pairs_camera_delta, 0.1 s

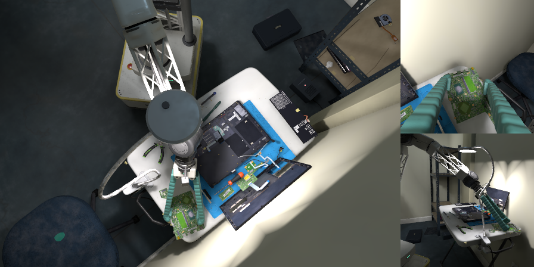R -67 345 1001, -5 80 60, -100 -9 3, 108. Camera 1074, -1 -18 -98

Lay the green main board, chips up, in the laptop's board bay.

position x=-12 y=+0 z=+5 rotation rx=-0.4 ry=+1.8 rz=+9.9 grip=-1
